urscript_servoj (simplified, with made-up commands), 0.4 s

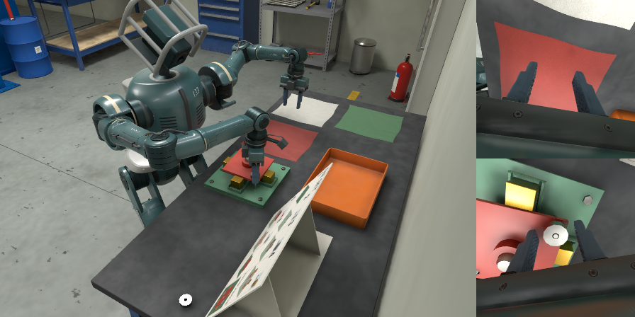R joints 99 1 -91 86 -82 91 36, 403 81 82, 1 -1 -100, 75 -66 2, 50. L joints 84 126 -71 123 -75 99 -72, 182 506 112, 3 -7 -100, 94 34 0, 50. Torso joints 314. Base. Camera 1071 -571 819, -61 53 -58, 66 75 -1
right: servoj([1.7249, 0.0128, -1.5818, 1.5001, -1.4267, 1.5853, 0.6363])
right: rq_move(138)
left: servoj([1.4736, 2.2070, -1.2406, 2.1391, -1.3073, 1.7244, -1.2555])
left: rq_move(139)
set_torso([0.314])
set_base([0.000, 0.000, 0.0000])

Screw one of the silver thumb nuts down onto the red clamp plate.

right: servoj([1.7256, 0.0122, -1.5827, 1.5009, -1.4283, 1.5847, 0.6387])
right: rq_move(97)
set_base([0.000, 0.000, -0.0001])
